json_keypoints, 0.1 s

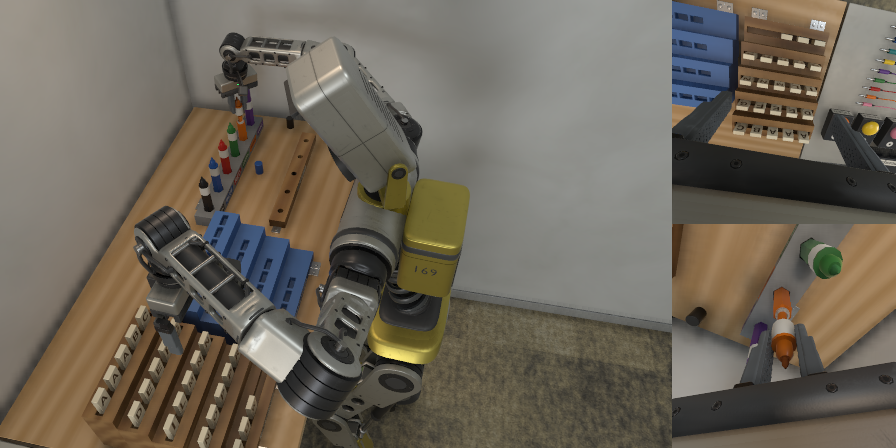R 559 -470 152, 11 -9 -99, 66 75 0, 25. L 290 342 361, 0 0 -100, 0 100 0, 110. Base. Camera -73 776 1159, 17 -65 -74, -97 -26 0
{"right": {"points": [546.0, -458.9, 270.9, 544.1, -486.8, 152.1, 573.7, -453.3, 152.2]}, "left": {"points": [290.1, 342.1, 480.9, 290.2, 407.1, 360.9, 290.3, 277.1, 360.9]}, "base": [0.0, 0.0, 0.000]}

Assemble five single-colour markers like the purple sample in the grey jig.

{"right": {"points": [544.5, -456.3, 266.7, 551.4, -476.3, 148.1, 564.8, -461.1, 148.1]}, "left": {"points": [290.1, 342.0, 480.9, 290.1, 407.0, 360.9, 290.3, 277.0, 360.9]}, "base": [-0.1, 0.0, 0.000]}
